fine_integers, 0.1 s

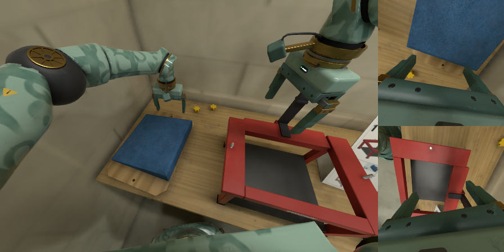R 379 -264 341, 1 0 -100, 100 -1 1, 110. L 614 29 152, 0 0 -100, 24 97 0, 110. Base. Camera 176 -8 565, 62 -7 -78, -11 -99 0
37893,-26375,34107,22282,22077,139,10996,61446,2864,15212,3850,31164,44,11000,0,0,0

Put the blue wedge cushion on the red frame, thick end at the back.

37919,-26386,34093,22282,22079,127,11000,61472,2846,15194,3849,31162,41,11000,1641,4083,-1026
